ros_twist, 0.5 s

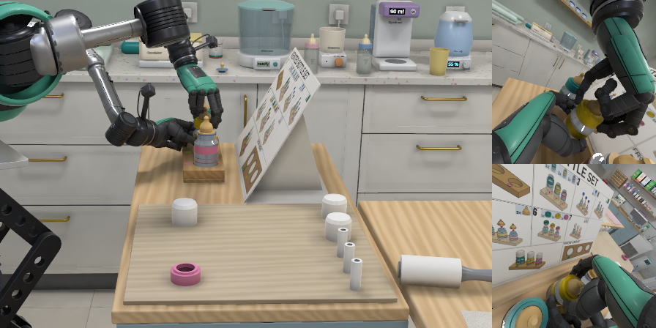R 520 -118 112, 1 0 -100, 5 -100 0, 44, tips 14 17 124, 24 76 126, 6 77 125, -10 42 56, -22 42 51. L 515 -113 65, 80 -48 -36, -52 -86 0, 49, tips 14 -12 125, 24 -77 125, 6 -77 125, -10 -43 56, -22 -41 51. Base. Camera -542 -1703 642, 57 76 -32, 80 -59 2

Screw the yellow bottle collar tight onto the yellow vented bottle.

right_twist: {linear: {x: -0.001, y: 0.001, z: 0.001}, angular: {x: 0.00, y: -0.01, z: -0.31}}
right_gripper: {position: 0.029}
right_thumb: {thumb_x: 0.001, thumb_y: -0.017, thumb_z: 0.003}
right_index: {index_x: 0.001, index_y: 0.009, index_z: 0.002}
right_middle: {middle_x: 0.000, middle_y: 0.007, middle_z: 0.001}
right_ring: {ring_x: 0.000, ring_y: 0.000, ring_z: 0.000}
right_little: {little_x: 0.000, little_y: 0.000, little_z: 0.000}
left_twist: {linear: {x: 0.000, y: 0.000, z: 0.000}, angular: {x: 0.00, y: 0.00, z: 0.00}}
left_gripper: {position: 0.035}
left_thumb: {thumb_x: 0.000, thumb_y: 0.000, thumb_z: 0.000}
left_index: {index_x: 0.000, index_y: 0.000, index_z: 0.000}
left_middle: {middle_x: 0.000, middle_y: 0.000, middle_z: 0.000}
left_ring: {ring_x: 0.000, ring_y: 0.000, ring_z: 0.000}
left_little: {little_x: 0.000, little_y: 0.000, little_z: 0.000}
cmd_vel: {linear: {x: 0.000, y: 0.000}, angular: {z: 0.000}}
